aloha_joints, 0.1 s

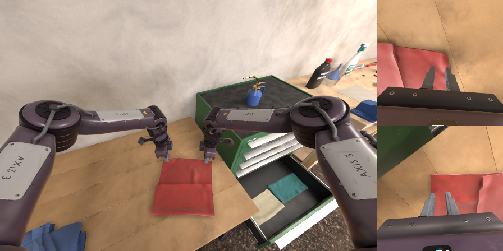R joints 94 13 -126 69 -54 17 62, 565 -89 846, 0 8 -100, -100 3 0, 22. L joints 92 17 -123 68 -55 17 53, 571 112 844, -1 -10 -100, 100 -4 0, 22. Torso joints 761. Base. Head 0 43. Camera 139 1 1477, 73 0 -69, 0 -100 0
[1.608, 0.292, -2.154, 1.184, -0.963, 0.297, 0.932, 0.20, 1.637, 0.231, -2.197, 1.210, -0.934, 0.298, 1.085, 0.20, 0.761, 0.000, 0.000, 0.000, 0.000, 0.751]

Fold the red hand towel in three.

[1.566, 0.240, -2.164, 1.082, -0.949, 0.320, 0.913, 0.32, 1.601, 0.215, -2.213, 1.141, -0.916, 0.312, 1.051, 0.32, 0.761, 0.000, 0.000, 0.000, 0.000, 0.751]
